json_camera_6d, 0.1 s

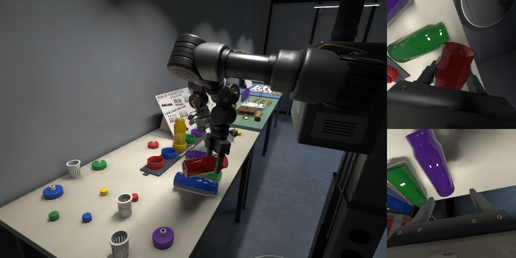R 87 57 1059, 30 94 17, 43 -29 86, 84. L 75 145 845, -17 94 28, 41 33 -85, 65. Base. Camera 537, 4 -94 -34
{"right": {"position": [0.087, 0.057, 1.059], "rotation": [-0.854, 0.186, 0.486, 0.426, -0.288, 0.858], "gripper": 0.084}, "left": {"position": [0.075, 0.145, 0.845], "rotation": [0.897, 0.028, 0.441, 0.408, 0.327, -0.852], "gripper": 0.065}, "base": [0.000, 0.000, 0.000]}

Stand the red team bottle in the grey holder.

{"right": {"position": [0.087, 0.057, 1.058], "rotation": [-0.854, 0.185, 0.486, 0.425, -0.289, 0.858], "gripper": 0.084}, "left": {"position": [0.064, 0.135, 0.851], "rotation": [0.851, 0.008, 0.526, 0.481, 0.392, -0.784], "gripper": 0.048}, "base": [0.000, 0.000, 0.000]}
